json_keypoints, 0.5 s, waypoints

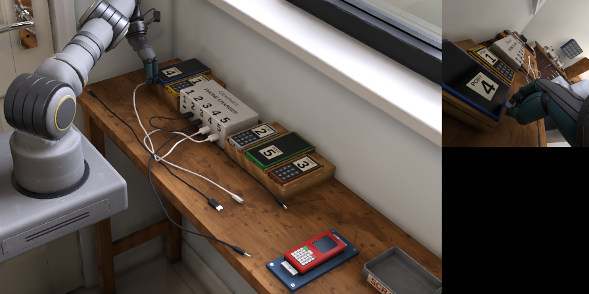R 451 281 844, 2 -5 -100, -19 -98 4, 4, tips 13 33 103, 18 50 105, 3 48 105. Base. Camera -267 -941 1689, 50 63 -60, 81 -59 5
{"arm": {"points": [448.5, 286.5, 963.8, 453.1, 292.5, 843.4, 448.5, 269.2, 844.5], "thumb": [12.7, 32.9, 103.0], "index": [18.2, 50.2, 104.9], "middle": [3.1, 48.4, 104.6]}, "base": [0.0, 0.0, 0.000]}

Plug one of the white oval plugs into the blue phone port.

{"arm": {"points": [452.5, 287.3, 964.3, 462.5, 291.5, 844.4, 456.9, 272.3, 844.9], "thumb": [21.1, 76.2, 68.2], "index": [15.4, 17.3, 83.8], "middle": [4.3, 30.7, 95.0]}, "base": [-0.1, 0.0, 0.000]}
